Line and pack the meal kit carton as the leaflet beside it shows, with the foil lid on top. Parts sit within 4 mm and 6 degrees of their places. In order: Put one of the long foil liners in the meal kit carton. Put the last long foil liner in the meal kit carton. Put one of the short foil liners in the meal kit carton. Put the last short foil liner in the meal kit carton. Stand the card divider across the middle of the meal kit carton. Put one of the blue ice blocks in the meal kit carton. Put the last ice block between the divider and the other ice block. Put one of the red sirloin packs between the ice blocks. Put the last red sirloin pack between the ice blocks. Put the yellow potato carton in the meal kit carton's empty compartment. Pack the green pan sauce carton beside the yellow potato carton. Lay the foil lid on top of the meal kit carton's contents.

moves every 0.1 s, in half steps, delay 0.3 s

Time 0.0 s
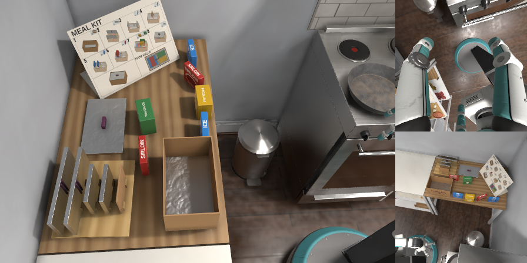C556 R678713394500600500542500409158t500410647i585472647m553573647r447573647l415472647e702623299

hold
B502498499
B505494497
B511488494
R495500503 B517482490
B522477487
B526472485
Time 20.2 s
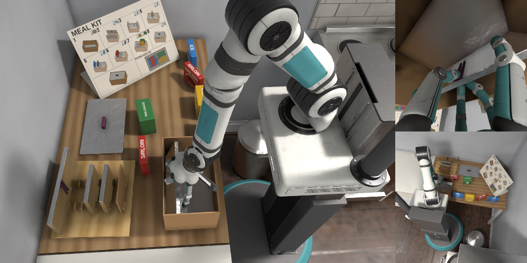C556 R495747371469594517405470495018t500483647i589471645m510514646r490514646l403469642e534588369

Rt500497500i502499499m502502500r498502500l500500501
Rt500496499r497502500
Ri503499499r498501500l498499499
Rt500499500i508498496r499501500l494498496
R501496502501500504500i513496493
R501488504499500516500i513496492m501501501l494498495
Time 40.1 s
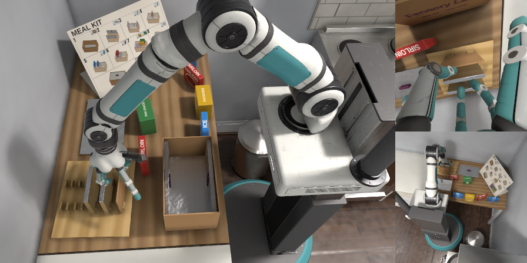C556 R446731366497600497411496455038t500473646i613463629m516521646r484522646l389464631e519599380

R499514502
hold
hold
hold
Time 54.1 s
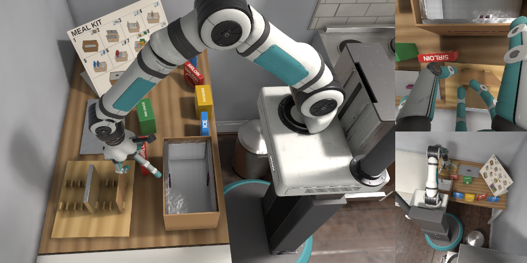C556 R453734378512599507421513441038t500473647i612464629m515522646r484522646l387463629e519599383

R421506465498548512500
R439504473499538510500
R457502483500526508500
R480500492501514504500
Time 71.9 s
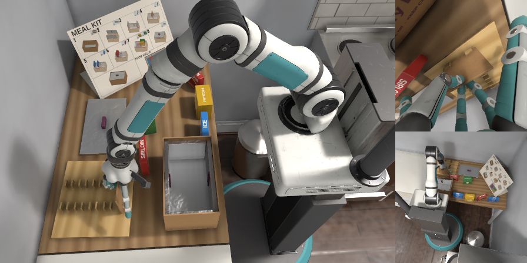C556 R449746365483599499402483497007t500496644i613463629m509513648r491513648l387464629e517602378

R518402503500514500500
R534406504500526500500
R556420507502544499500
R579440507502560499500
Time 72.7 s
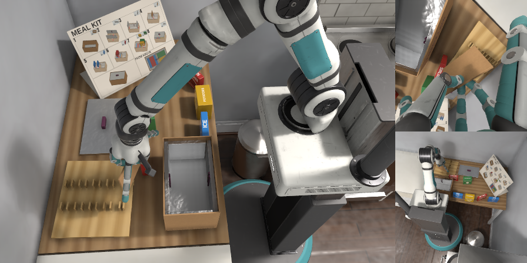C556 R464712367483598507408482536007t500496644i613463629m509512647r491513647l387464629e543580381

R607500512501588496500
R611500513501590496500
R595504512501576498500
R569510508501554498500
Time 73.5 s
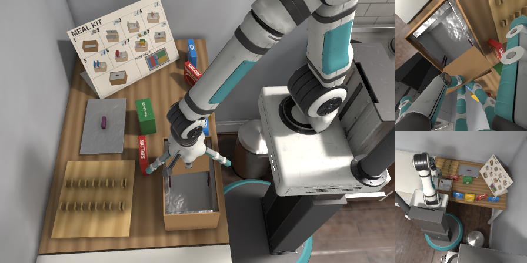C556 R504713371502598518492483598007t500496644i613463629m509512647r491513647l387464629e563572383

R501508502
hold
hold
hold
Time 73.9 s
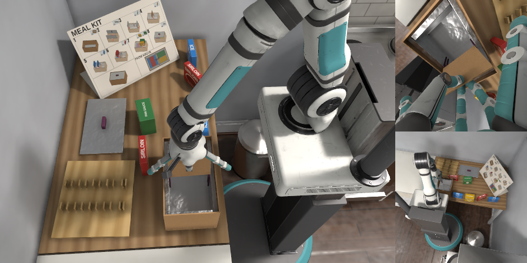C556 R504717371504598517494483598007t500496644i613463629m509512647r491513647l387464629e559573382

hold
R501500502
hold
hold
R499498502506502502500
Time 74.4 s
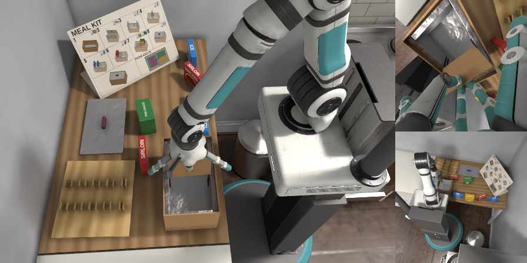C556 R505717371504598517494483598007t500496644i613463629m509512647r491513647l387464629e559573381

R498498501510504501500
R498498499508502500500
hold
hold
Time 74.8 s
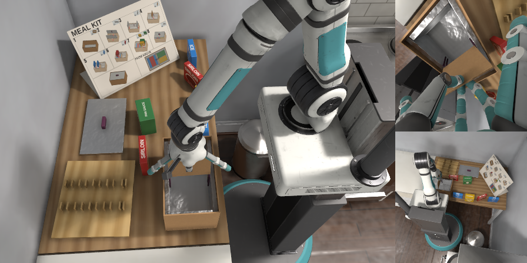C556 R504717371503598520495480598007t500496644i613463629m509512647r491513647l387464629e559574381

hold
hold
hold
hold
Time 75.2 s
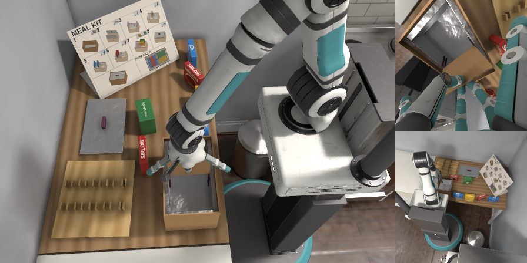C556 R504717371503597523496478597007t500496644i613463629m509512647r491513647l387464629e558574380

R501504502
R503508503
R501508502498502499500
R499506502
R501506502499500502500
R506506502501500504500
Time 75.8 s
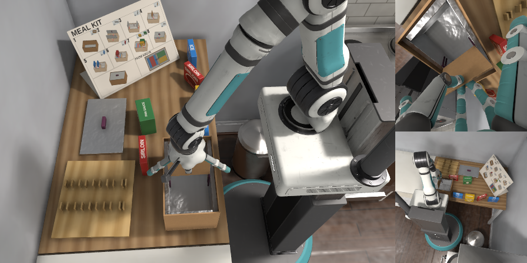C556 R504718370504597522496478597007t500496644i613463629m509512647r491513647l387464629e557574379

R508506502500500506500
R508506502
R508504502499500504500
hold
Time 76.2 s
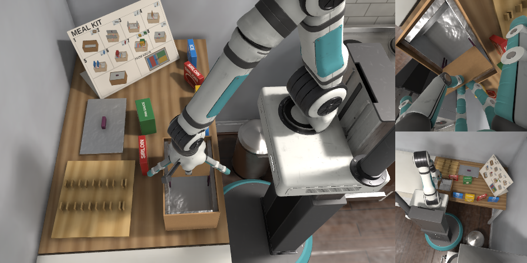C556 R504720370502597522497478597007t500496644i613463629m509512647r491513647l387464629e556575379

R501498502
hold
hold
R501514502
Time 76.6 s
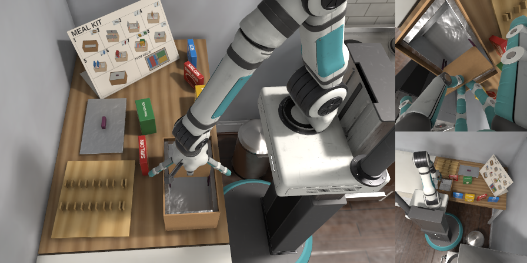C556 R505721370500598522497478598007t500496644i613463629m509512647r491513647l387464629e556574379

R501532502
R501548502
R501556502
R501562502
R501562502
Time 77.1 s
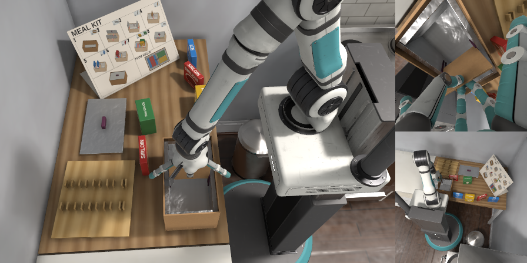C556 R505726370500598522497478598007t500496644i613463629m509512647r491513647l387464629e553576377

R503558503
R503550503
R504534501
R502518501
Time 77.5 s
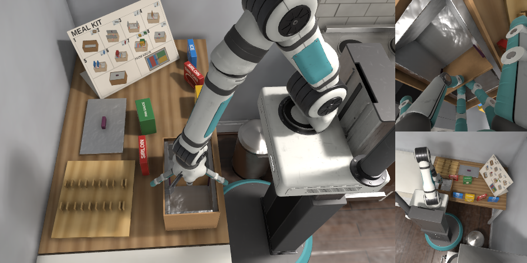C556 R505738370500598522497478598007t500496644i613463629m509512647r491513647l387464629e541583372

hold
Rm499499499r500498499
hold
hold
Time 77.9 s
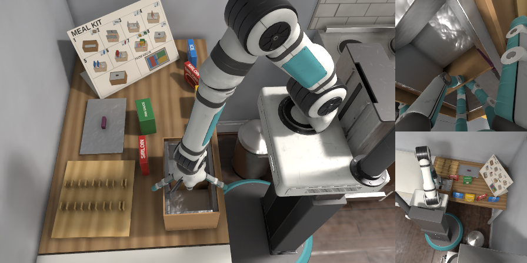C556 R505747370500598522497478598007t500496644i613463629m509512647r491513647l387464629e534589369

Rt500503498m500498499r500498499
R501496502t500499500m500499500r500499500l500500501
R501486502m501499500
R503474503t500499500m501500500r499500500
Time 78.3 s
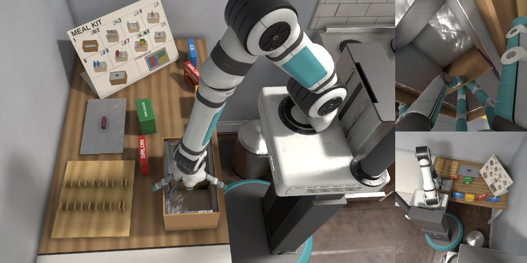C556 R505747370500598522497478598008t500497643i613463629m509514648r491514648l386464628e534589369

R503468503489500501500t500499500r499501500
R503466505477500499500t500499500m501501500l499500499
R502466507473500498500t500494500m503504499r497504499
R502468507473500498500t500487501m505506499r495505499
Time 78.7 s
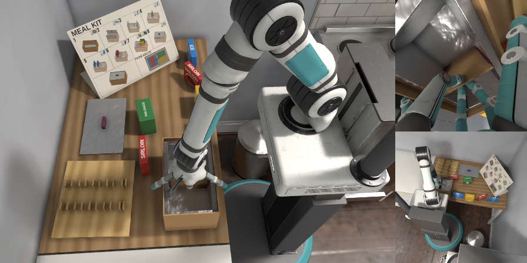C556 R505744370500598522497478598010t500495644i613463629m509514648r491514648l387464629e536587370

R499478504481500501500t500486502m504504499r496504499
Rt500490502m502502500r498501500l499499498
R502498501m500499500
Rt500498501l498499498
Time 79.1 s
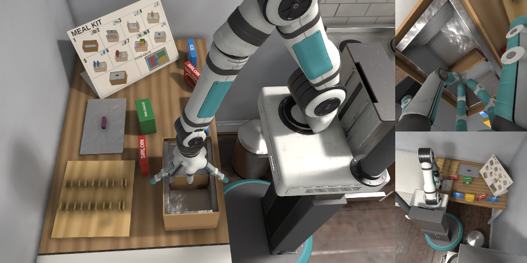C556 R505736371500600501497499600022t500486644i613463629m513518647r488518647l388464630e543580379

Rl498499498
hold
Rt500499500m500501500l498499498
R502484515498496499500t500495500m502504500r498503500
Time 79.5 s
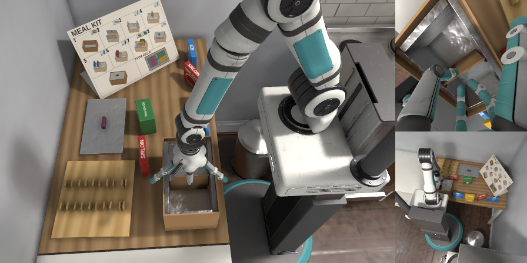C556 R505736370500600500497500600028t500479646i613463629m513518647r487518647l389464631e544580381

R502462536498490499500t500492500m504506500r496506500
R503468572500480500500t500490500m506508500r494508500
R505492606500470500500t500492500r495507500
R502508624500464500500
R500510630502462501500
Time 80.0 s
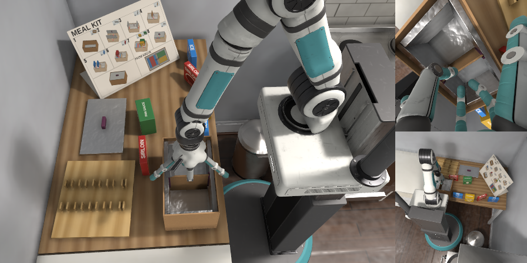C556 R505732374500600499494501600035t500474646i613463629m515521646r485521647l388464630e548577383

R502510630502460501500m501501500
R503512628502462501500
R503512628502462501500
R503512628502462501500
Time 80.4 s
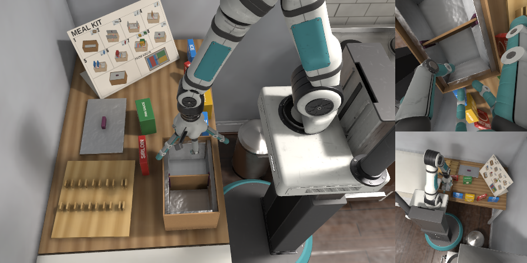C556 R505732399500600499468501595051t500466646i613463629m519526647r480527647l387463629e548577395

R503512628502462501500
R503510628502462501500
R505510629502462501500
R503512628502462501500
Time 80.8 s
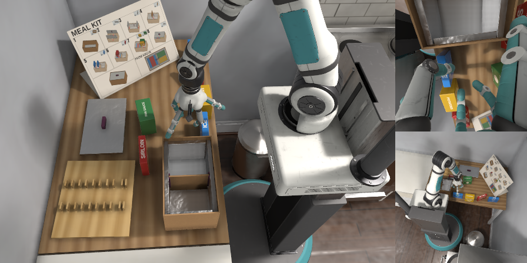C556 R505735427500600499442501581051t500466646i613463629m520527647r480527647l387463629e545581410

R503512628502460499500
R503512628504460499500
R501512628502462501500
R502510626502462501500
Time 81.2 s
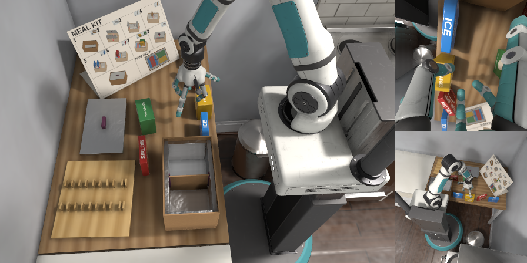C556 R505737456500600498421501561051t500466646i613463629m520527647r480527647l387463629e545586425

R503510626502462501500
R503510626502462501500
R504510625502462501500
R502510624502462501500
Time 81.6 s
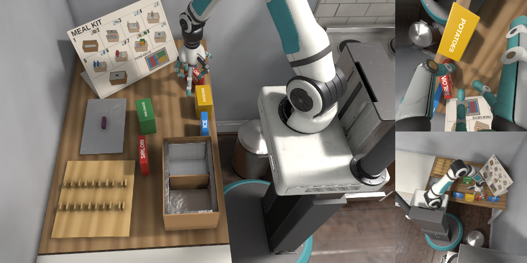C556 R505740484500600499406501535051t500466646i613463629m520527647r480527647l387463629e544595439

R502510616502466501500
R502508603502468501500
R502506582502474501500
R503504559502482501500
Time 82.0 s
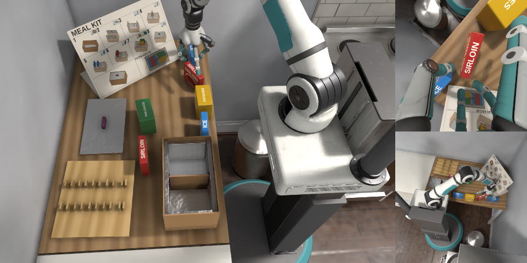C556 R506743513500600498400500506051t500466646i613463629m520527647r480527647l387463629e545608453

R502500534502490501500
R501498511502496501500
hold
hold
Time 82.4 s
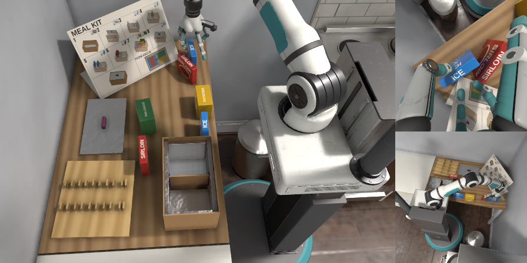C556 R506745532500600498401500485051t500466646i613463629m520527647r480527647l387463629e546621461

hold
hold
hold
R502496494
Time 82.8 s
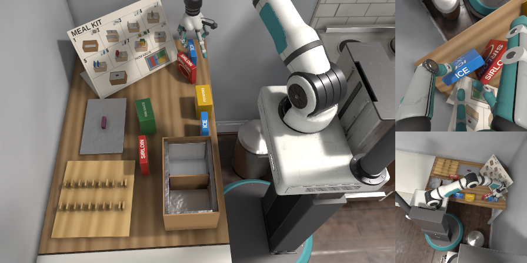C556 R506745534500600499401500484051t500466646i613463629m520527647r480527647l387463629e546622462

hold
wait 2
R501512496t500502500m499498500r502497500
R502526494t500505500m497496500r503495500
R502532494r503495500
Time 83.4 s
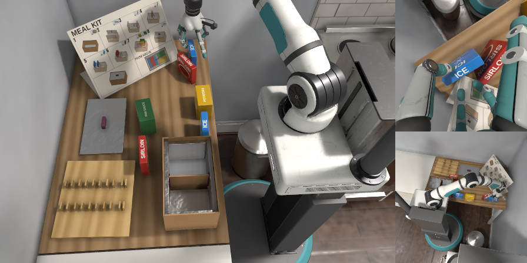C556 R506744533500600499401500484051t500466646i613463629m520527647r480527647l387463629e546621462

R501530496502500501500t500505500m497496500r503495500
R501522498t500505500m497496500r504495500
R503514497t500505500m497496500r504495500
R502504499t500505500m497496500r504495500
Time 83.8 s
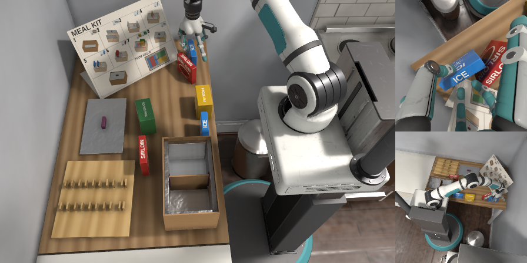C556 R506749533500600499401500484045t500469647i613463629m518525647r482524647l387463629e545624463

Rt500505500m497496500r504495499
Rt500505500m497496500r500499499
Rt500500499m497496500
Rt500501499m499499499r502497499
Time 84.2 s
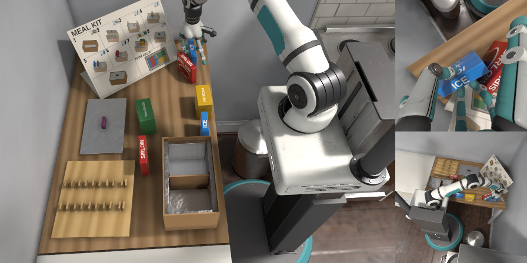C556 R506753533500600500401500484032t500476647i613463629m515520647r486519647l387463629e545626463

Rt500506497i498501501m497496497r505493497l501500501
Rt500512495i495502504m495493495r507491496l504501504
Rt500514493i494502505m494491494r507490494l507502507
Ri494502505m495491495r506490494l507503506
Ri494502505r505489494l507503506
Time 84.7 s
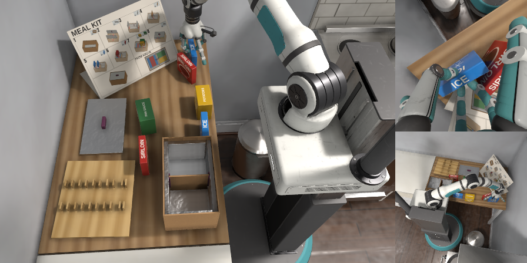C556 R506753533500600500401500484026t500478646i611464630m512517646r489517647l388463630e545626463

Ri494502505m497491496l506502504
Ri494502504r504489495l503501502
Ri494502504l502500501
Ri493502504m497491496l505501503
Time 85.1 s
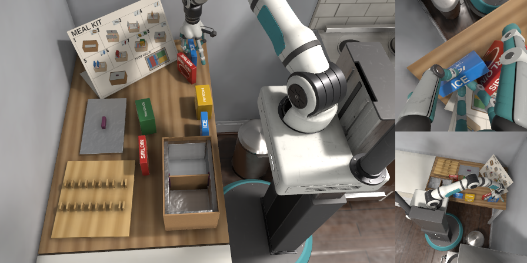C556 R506753533500600500401500484024t500479646i604466636m511517646r490516646l397467638e545626463

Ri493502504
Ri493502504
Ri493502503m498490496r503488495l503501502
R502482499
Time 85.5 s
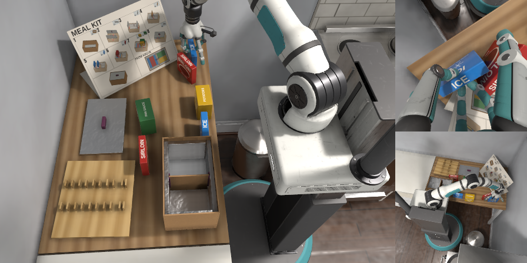C556 R506753533500600500401500484024t500479646i598468640m511516646r490516646l401468640e545626463

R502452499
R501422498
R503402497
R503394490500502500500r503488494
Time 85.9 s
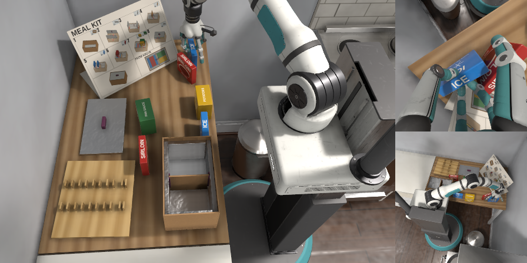C556 R506751533500600500401500484024t500479646i589471645m511516646r490516647l405469643e545626463

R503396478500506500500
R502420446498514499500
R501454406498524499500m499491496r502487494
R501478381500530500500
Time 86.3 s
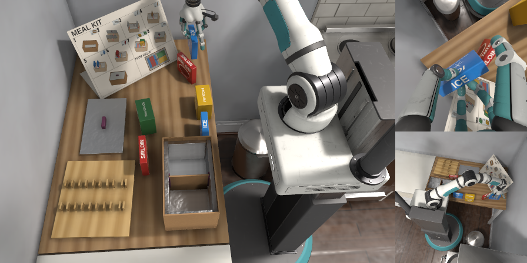C556 R506730532500600500401500485024t500479646i589471645m511516646r489516647l406469643e548613458

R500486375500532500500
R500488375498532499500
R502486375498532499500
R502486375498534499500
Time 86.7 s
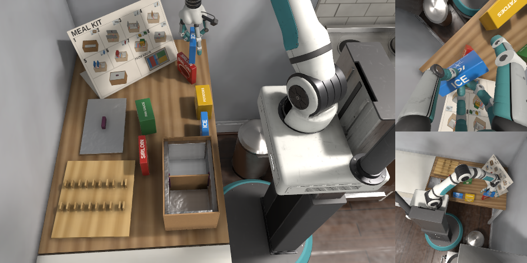C556 R506721510500600501400500504024t500478646i589471645m511516646r489515646l406469643e550597445

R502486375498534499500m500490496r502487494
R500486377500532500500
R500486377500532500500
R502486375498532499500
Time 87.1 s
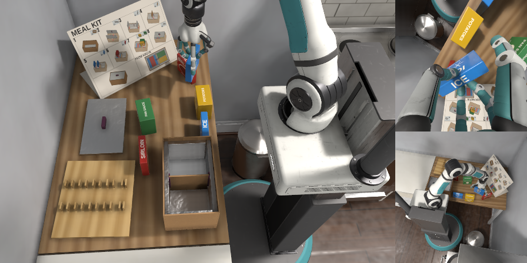C556 R506719483500600500405500530024t500478646i589471645m511516646r489515646l406469643e552585430

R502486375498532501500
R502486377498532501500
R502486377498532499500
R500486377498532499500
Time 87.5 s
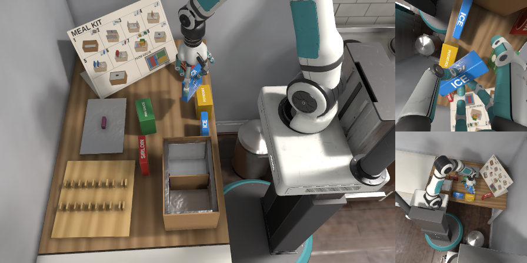C556 R506717455500600501415500552024t500478646i589471645m512515646r489515646l406469643e557577415

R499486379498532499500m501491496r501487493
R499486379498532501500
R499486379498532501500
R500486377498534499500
